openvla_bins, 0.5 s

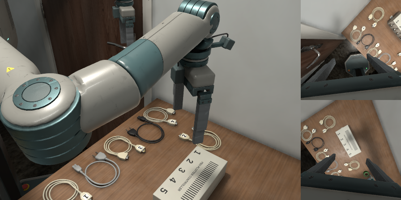R 92 52 685, 0 82 57, 26 55 -79, 125. L -93 -212 1083, 0 82 57, 26 55 -79, 128. Camera 763, 0 -82 -57

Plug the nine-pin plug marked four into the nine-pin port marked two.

124 122 180 128 146 131 221 94 106 107 128 128 128 255
